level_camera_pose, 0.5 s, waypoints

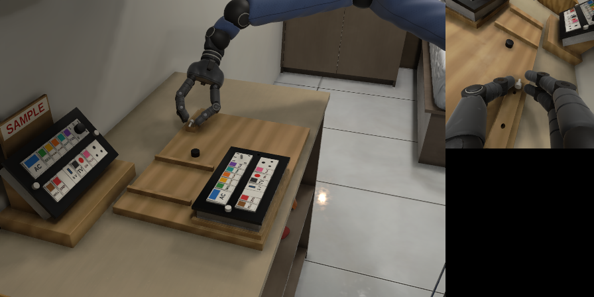R -93 633 1168, -28 64 -71, -94 -32 9, 18, tips 0 -21 177, 15 19 178, -15 20 178. Base. Camera 697, -1 54 84, 100 1 0
R477658542472564429406468509018t500500500i500500500m500500500 B500500500

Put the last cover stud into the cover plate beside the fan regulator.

R477659542472564429406468508009t500505500i500496500m500496500
